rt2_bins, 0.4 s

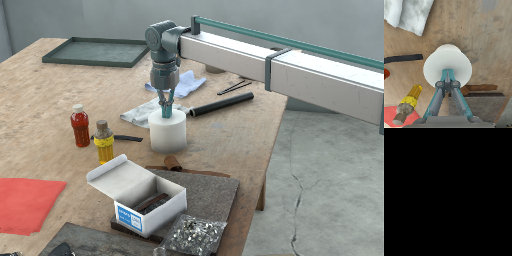R 896 -504 106, 1 -1 -100, -100 0 -1, 0. Camera 419 858 780, 25 -86 -45, -96 -26 -4

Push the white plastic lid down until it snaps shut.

0 115 128 189 128 128 128 149
